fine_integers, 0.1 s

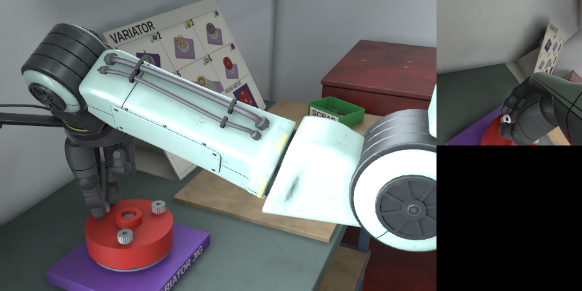R 681 -10 897, -1 0 -100, 47 -88 0, 14, tips 19 39 148, 31 73 150, 8 73 150, -14 52 68. Camera 238 451 1278, 44 -79 -43, -88 -48 0
68109,-983,89666,30453,7645,-93,1424,1900,3926,14845,3055,7263,15025,806,7258,15012,-1410,5183,6789

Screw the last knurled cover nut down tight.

68098,-1033,89798,28884,12335,56,1932,1902,3632,14848,3063,7605,15023,806,7545,15009,-1413,5191,6792
